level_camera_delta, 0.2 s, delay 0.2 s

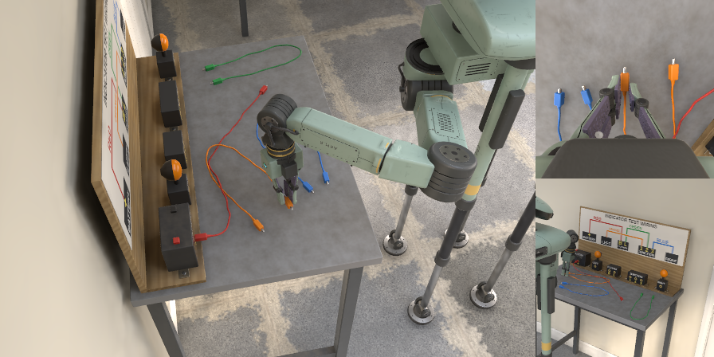R 6 1078 819, 6 99 -12, -90 0 -44, 12. Base. Camera 1963, -3 78 63, 100 3 0

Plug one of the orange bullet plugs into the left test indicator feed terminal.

R434455512499574500488 B500500500
